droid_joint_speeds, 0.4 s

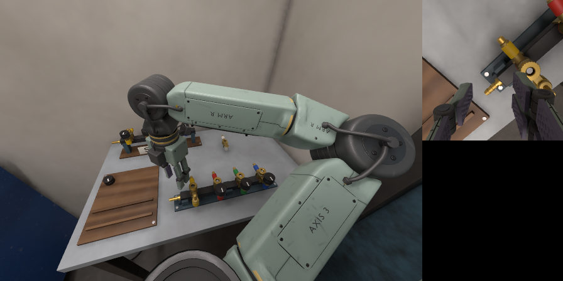R joints 76 113 -59 132 -52 96 111, 513 -1 114, -1 0 -100, -74 -68 1, 45. Torso joints 585. Base. Camera 237 -25 467, 73 -23 -64, -30 -95 0

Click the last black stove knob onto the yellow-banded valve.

[-0.84, -0.04, -0.33, -0.29, -0.28, -0.02, 0.73, 0.63, 0.002, 0.000, 0.000, 0.000]
